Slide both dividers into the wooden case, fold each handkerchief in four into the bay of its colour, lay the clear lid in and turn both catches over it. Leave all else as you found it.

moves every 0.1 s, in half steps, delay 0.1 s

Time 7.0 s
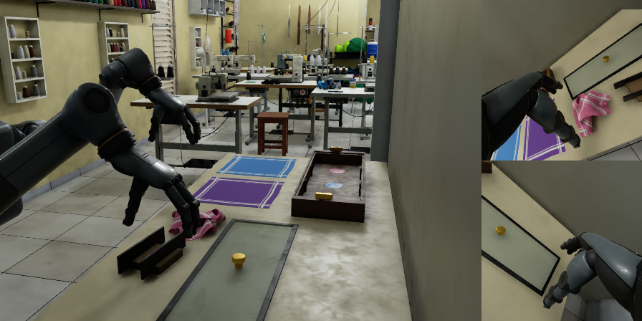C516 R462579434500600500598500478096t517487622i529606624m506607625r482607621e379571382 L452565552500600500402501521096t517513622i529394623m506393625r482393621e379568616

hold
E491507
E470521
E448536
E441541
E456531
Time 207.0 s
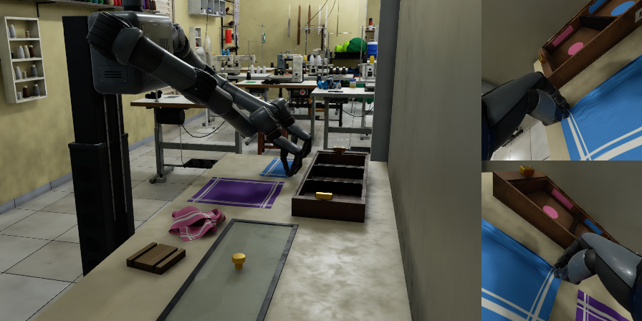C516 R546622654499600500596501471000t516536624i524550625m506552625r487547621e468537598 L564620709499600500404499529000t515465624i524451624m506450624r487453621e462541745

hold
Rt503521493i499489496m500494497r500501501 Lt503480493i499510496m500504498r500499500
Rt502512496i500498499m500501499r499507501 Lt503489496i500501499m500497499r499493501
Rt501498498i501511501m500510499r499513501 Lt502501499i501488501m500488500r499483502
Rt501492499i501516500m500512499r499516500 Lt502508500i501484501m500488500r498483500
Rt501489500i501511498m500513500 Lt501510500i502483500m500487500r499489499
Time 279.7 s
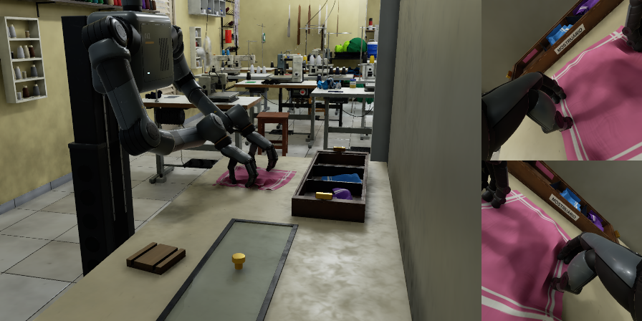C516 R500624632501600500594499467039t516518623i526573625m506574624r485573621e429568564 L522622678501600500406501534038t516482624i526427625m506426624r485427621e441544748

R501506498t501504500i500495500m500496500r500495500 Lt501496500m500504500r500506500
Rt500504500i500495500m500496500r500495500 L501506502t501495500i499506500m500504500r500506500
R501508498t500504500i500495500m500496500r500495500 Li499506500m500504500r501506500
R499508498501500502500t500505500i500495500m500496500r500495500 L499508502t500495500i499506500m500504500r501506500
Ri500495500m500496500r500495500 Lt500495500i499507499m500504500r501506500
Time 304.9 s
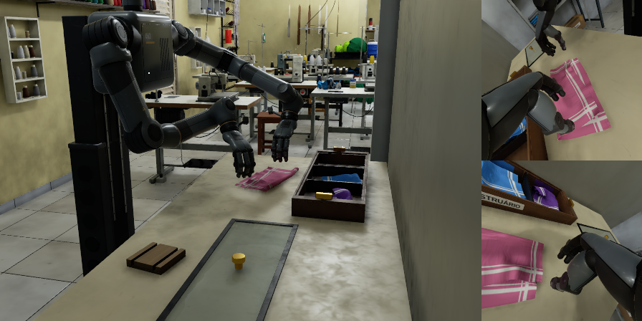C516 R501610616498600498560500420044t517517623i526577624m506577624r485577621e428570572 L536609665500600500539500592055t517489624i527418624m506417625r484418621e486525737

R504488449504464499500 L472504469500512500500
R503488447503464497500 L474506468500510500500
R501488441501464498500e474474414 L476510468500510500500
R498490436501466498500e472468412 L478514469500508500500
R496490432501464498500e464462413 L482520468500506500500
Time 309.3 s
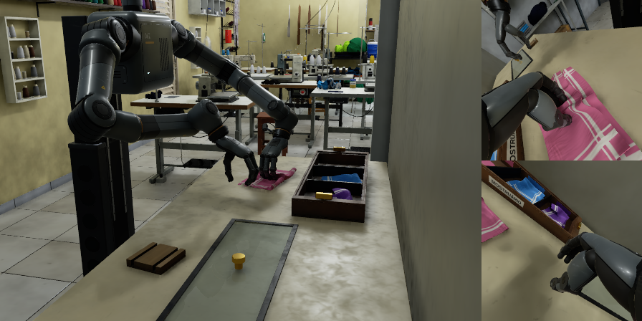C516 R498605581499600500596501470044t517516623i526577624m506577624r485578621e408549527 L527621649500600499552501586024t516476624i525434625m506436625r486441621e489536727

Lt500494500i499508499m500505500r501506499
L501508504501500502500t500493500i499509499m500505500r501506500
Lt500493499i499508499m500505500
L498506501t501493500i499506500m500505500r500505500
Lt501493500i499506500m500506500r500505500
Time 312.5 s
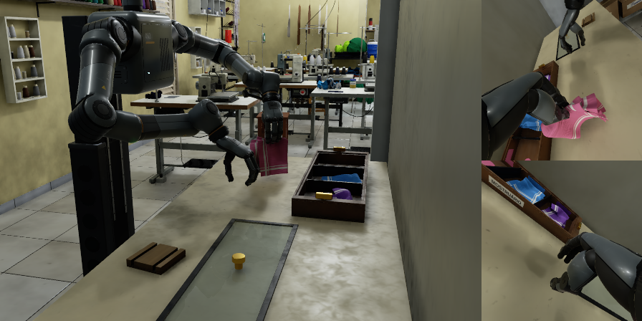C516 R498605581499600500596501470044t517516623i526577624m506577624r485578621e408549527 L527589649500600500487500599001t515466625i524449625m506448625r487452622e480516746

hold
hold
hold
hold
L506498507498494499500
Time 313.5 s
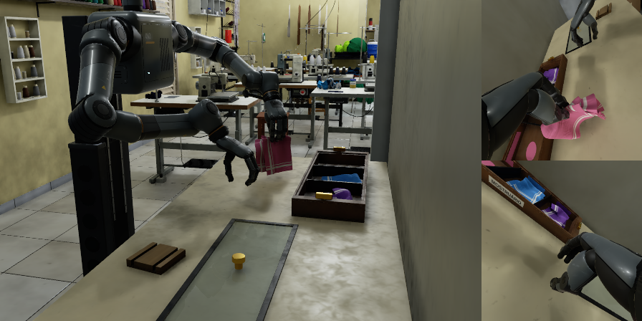C516 R498605581499600500596501470044t517516623i526577624m506577624r485578621e408549527 L532587656503600497468504595001t515466625i524449625m506448625r487452622e475513750

L532494536494464495500t504475492
L532494538494466495500
L534492538494466495500
L534494538494464495500t504475491i499513495m500508496
L534494536494464495500
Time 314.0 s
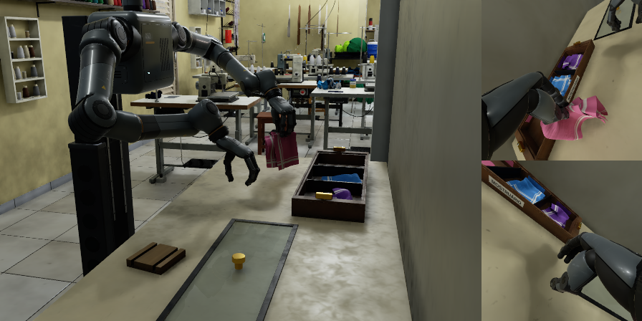C516 R498605581499600500596501470044t517516623i526577624m506577624r485578621e408549527 L542585666508599493439510578001t515466625i524449625m506447626r487452622e468513754

L534494536494466495500
L538496535494466495500
L543498533494466495500
L554504526494466493500
L566510518494470493500
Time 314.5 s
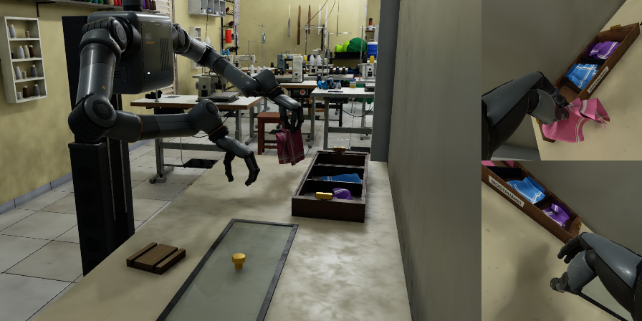C516 R498605581499600500596501470044t517516623i526577624m506577624r485578621e408549527 L555584676516598491416518551001t514466625i524449625m506447626r487452622e463523753

L576520502496480495500
L580526487498490494500
L579530477
L577532473499500496500
L576532473
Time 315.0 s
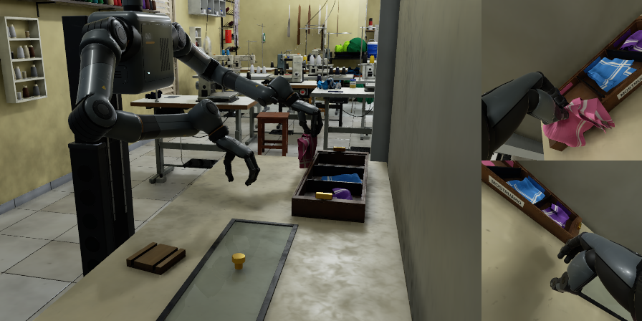C516 R498605581499600500596501470044t517516623i526577624m506577624r485578621e408549527 L576592674520597490411522541001t514466625i524449625m506447626r487452622e473537741

L572534474501502496500
L566534476
L561534480499500496500
L559534480
L557536481
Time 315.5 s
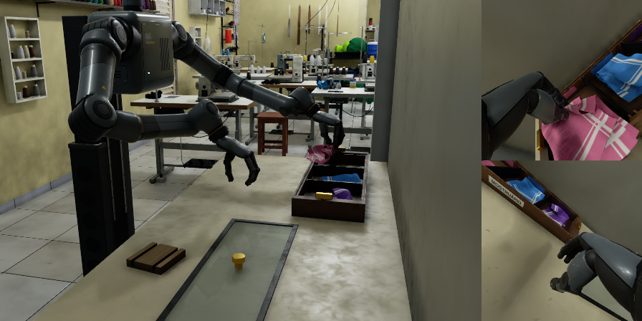C516 R498605581499600500596501470044t517516623i526577624m506577624r485578621e408549527 L592601669522597489412524540001t514466625i524449625m506447626r487452622e486542725

L555538481501502498500
L552538485
L536536489
L519536494
L502538499
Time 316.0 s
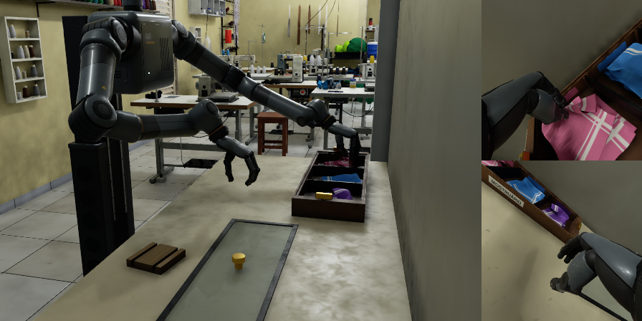C516 R498606581499600500595501470044t517516623i526577624m506577624r485578621e408549527 L605612665522597489412524541001t514466625i524449625m506447626r487452622e495542709

R498500501 L494534502
L495522504
L498508501
hold
hold
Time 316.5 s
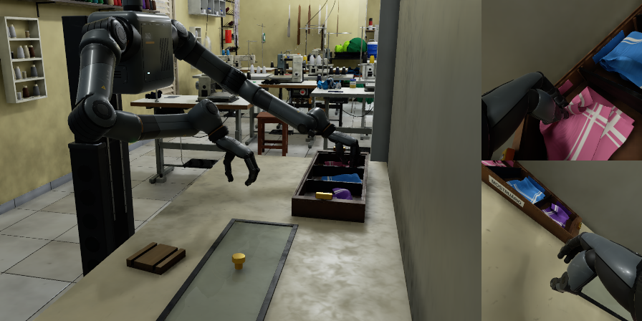C516 R498606581499600500596501470044t517516623i526577624m506577624r485578621e408549527 L604618665522597489412525541001t514466625i524449625m506447626r487452622e494543706

hold
Lt505478493i499511496m500506497r500499499
Lt504489496i500500499m500498498r499492500
Lt503502498i501489500m500489499r499486500
Lt503507499i501485500m500488499r499485500
Lt502509500i501485499m500489500
Lt500506500i501491499m500495500r499494500
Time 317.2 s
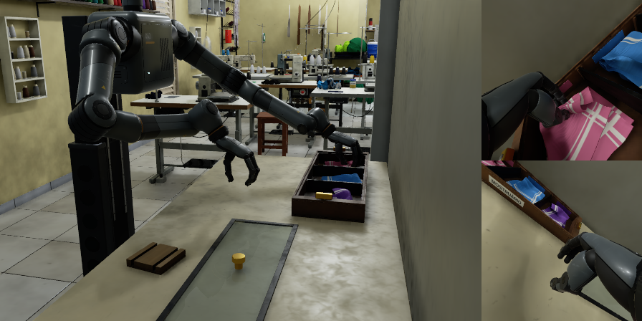C516 R498606581499600500596501470044t517516623i526577624m506577624r485578621e408549527 L604618665522597489412525541021t517472624i525434625m506434625r486435621e494543706

Lt500502500i500497500m500499500
hold
Li500501500
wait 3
L498484501
L498456501
R500494487500498500500t500496500i500504500m500504500r500504500 L494438508502504499500t500506500i501494500m500494500r499494500e497476553
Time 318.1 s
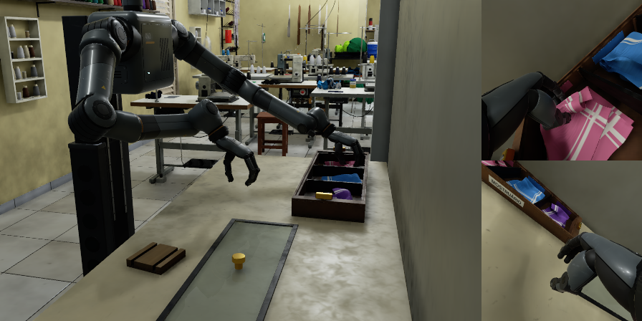C516 R498606581499600500596501470044t517516623i526577624m506577624r485578621e408549527 L604615665522597489412525541022t517473623i525434625m506434624r486433621e494543709

R499488467499494498500 L484432517504510499500
R497480440499488498500m500503500 L469438530508520498500
R498472415499484498500 L456444542510530497500
R498468402499482498500e461404447 L448452549511534497500
R497468401499482498500e465396454 L448454551511534497500
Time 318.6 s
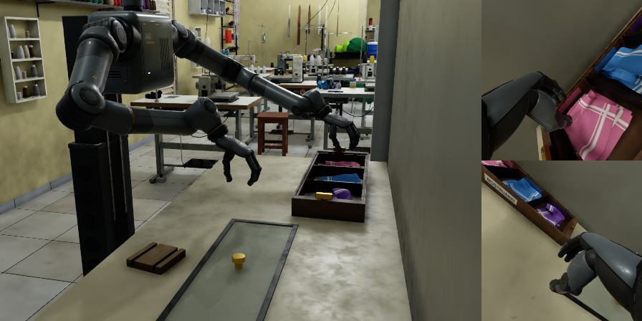C516 R497600563500600500598500481052t517513623i527581624m506581624r484581621e401533517 L596596674524597493424524560034t517479623i526428625m506428624r485427621e491528730

R497468401499482498500e469398465 L451454552511534497500
R498468402501482498500e474396474 L451454552511532497500
R498468402501482498500 L450454550511532497500
R499470404499482498500 L452454548510534497500
R499470404499482498500 L451452546510534497500
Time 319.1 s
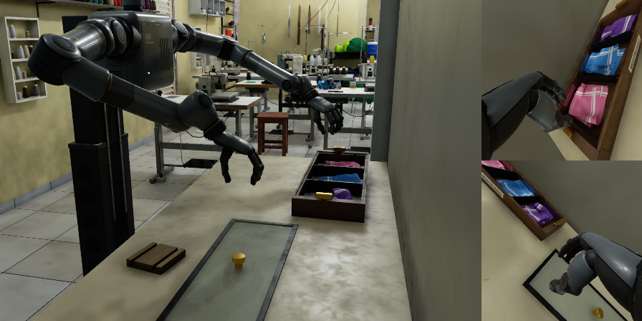C516 R497592539502600501600498497052t517513623i527581624m506581624r484581621e394505510 L583585686527596496445519581034t517479623i526428625m506428624r485427621e484508744

R499468404500482500500 L452452548511534497500
R498470411500482500500 L457456544511532495500
R498476423499486498500 L463462538508528498500
R498480432500488500500 L467466535508526498500
R496480432500486500500 L469466534508524498500
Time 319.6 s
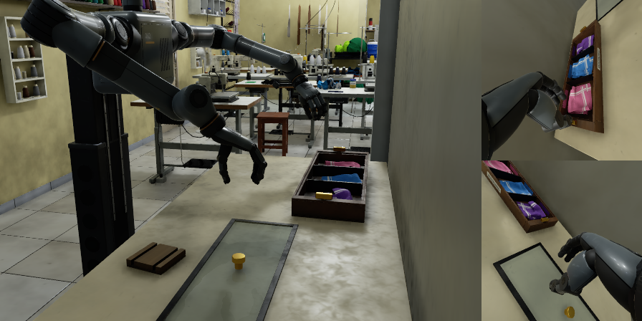C516 R496584514504600501599496512052t517513623i527581624m506581624r484581621e395490511 L571574697529595497471512595034t517479623i526428625m506428624r485427621e474498751

R497478434502486499500 L469466534508524498500
R497478434502486499500 L467466535508524498500
R499474425502484499500 L461462539509526495500
R498470415499482498500 L459458544509530495500
R499474425501484498500 L463460538508526498500
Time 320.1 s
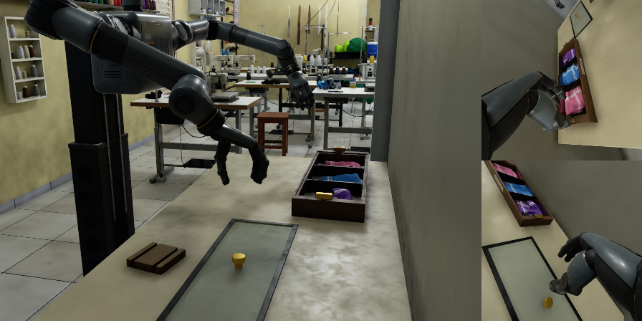C516 R496577494505600501597495524052t517513623i527581624m506581624r484581621e398490511 L561564707533594497496504600034t517479623i526428625m506428624r485427621e467487754

R500482444501488498500 L471470529506520498500
R501488460500492500500 L480480523506514498500
R500490471498496501500 L487486519504510499500
R499494484
R501498496500500500500 L499498502501502502500
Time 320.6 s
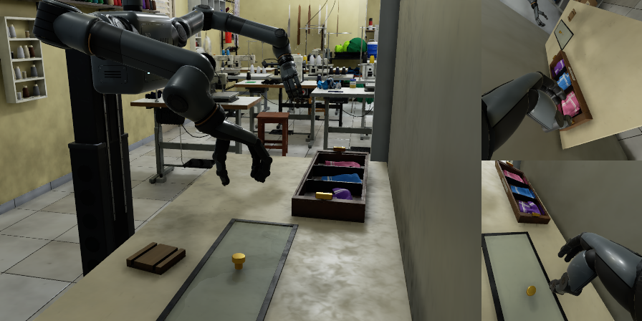C516 R496573481506600502594494532052t517513623i527581624m506581624r484581621e400494510 L555557713535594497511499599034t517479623i526428625m506428624r485427621e464481753

R500500500
L500498500500500500500
hold
hold
R500504500 L500506500
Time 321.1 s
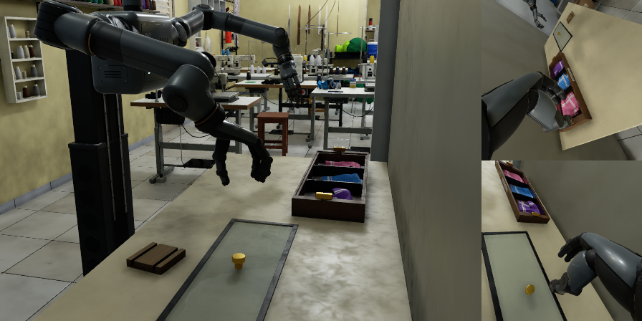C516 R496573480506600502594494532052t517513623i527581624m506581624r484581621e400494510 L555557713534594497512499599034t517479623i526428625m506428624r485427621e464481753

R500514500e502512499 L500516500e500514500
R500528500e502526499 L501530502e500528500
R500540500e502536499 L500540500e500538500
R500550500e502544499 L500548500e502542499
R500546500e502544499 L500546500e502542499
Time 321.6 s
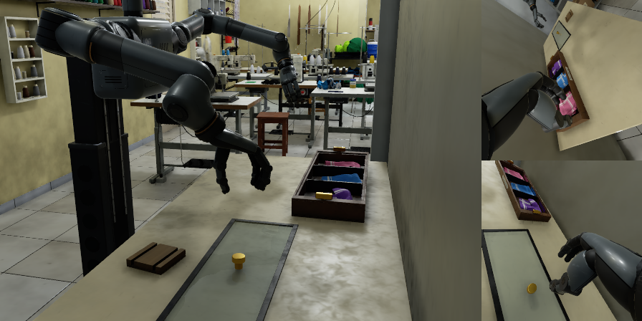C516 R496582480506600502594494532052t517513623i527581624m506581624r484581621e401502510 L554566714534594497512499599034t517479623i526428625m506428624r485427621e464489753

R500542500e500542500 L502540499e500542500
R500540500e500540500 L500540500e498542501
R498540501e500542500 L498542501e500542500
R500538500e500542500 L500540500e500540500
R500540500e500540500 L500540500e500540500
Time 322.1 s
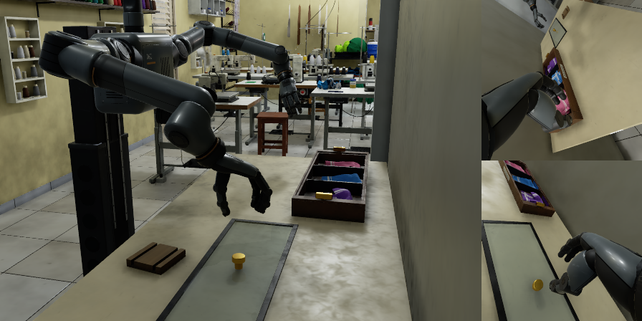C516 R496592480506600502594494532052t517513623i527581624m506581624r484581621e401513510 L555577714534594497512499599034t517479623i526428625m506428624r485427621e464501753

R500540500e500540500 L500540500e500540500
R500538500e500540500 L500538500e498540501
R500540500e500540500 L500538500e498540501
R500538500e500538500 L498538501e500538500
R500536500e500538500 L500536500e500536500
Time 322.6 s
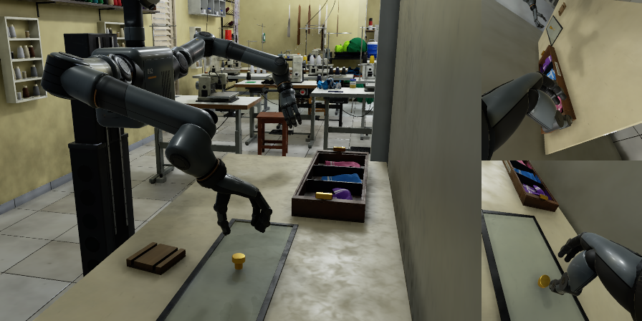C516 R496604480506600502594494532052t517513623i527581624m506581624r484581621e401524510 L555588713534594497512499599034t517479623i526428625m506428624r485427621e464512753

R500536500e500536500 L500536500e500536500
R498532501e500532500 L500530500e500534500
R498520501e498526501 L500520500e498528499
R500506500
hold
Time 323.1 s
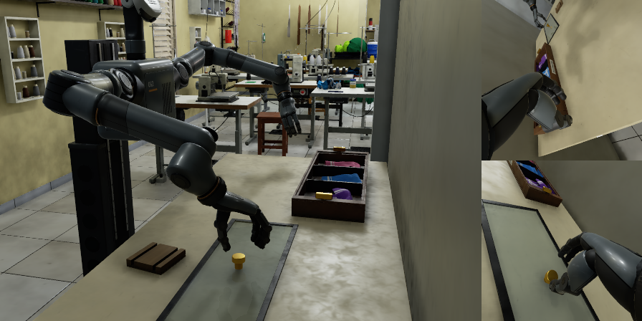C516 R496611480506600502594494532052t517513623i527581624m506581624r484581621e401532510 L555596713534594497512499599034t517479623i526428625m506428624r485427621e464519753

hold
hold
hold
R496522495
R493542492
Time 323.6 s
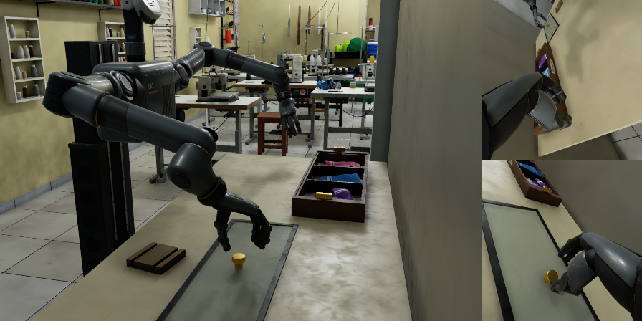C516 R496611480506600502594494532052t517513623i527581624m506581624r484581621e401533510 L555595713534594497512499599034t517479623i526428625m506428624r485427621e464519753

R494550495
R497542497
R500524500
hold
hold
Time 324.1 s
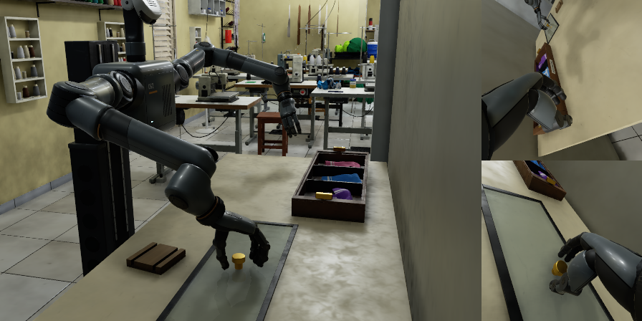C516 R495621479506600502594494532052t517513623i527581624m506581624r484581621e403537509 L555595713534594497512499599034t517479623i526428625m506428624r485427621e464519753

Rt500504500i500497500m500497500r500497500
Rt500506500i500495500m500495500r500495500
Rm500495500r500495500
Rt500504500i500496500m500495500r500495500
Rt500504500i500496500m500495500r500495500
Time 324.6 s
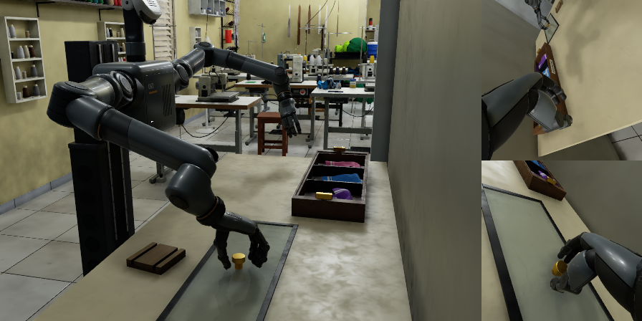C516 R495621479506600502594494532042t517518623i526576624m506576624r485577621e403537509 L555595713534594497512499599034t517479623i526428625m506428624r485427621e464519753

Ri500496500m500495500r500494500
Rt500503500i500496500m500495500r501494500
Rt500503500i500496500m500495500r501494500
Rt500504500i500496500m500495500r501494500
Rt500504500i500496500m500495500r501494500
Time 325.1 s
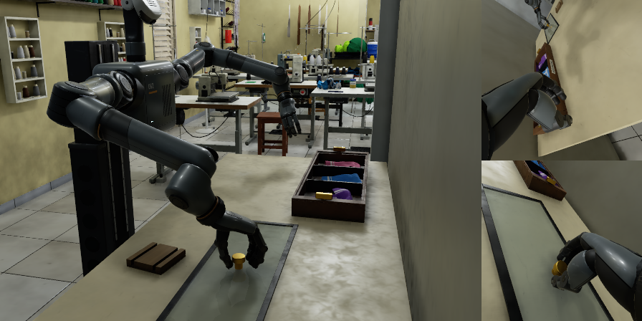C516 R495621479506600502594494532031t517522623i526570624m506568624r486568621e403537509 L555595713534594497512499599034t517479623i526428625m506428624r485427621e464519753

Rt500499500i500496500m500495500r501494500
Ri500496500m500495500r501494500
Ri500496500m500495500r501494500
Ri500496500m500495500r501494500
Ri500496500m500495500r501494499
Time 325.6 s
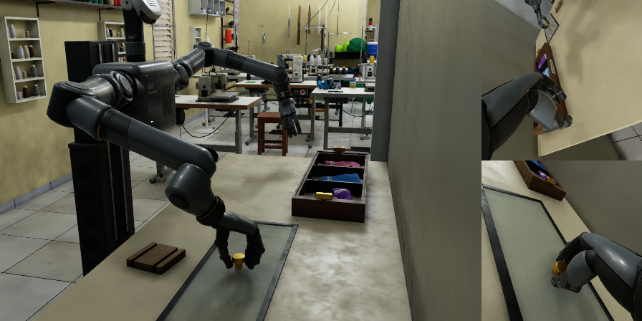C516 R495621479506600502594494532025t517521624i525564625m506561625r487557622e403537509 L555595713534594497512499599034t517479623i526428625m506428624r485427621e464519753

Rt501509499i500497499m500498499r500500499
Rt502522495i499491497m500496497
Rt503532490i499485494m500493496
Rt503532489i499483494m500491496
Rt503528491i499482494m500489496r500499500
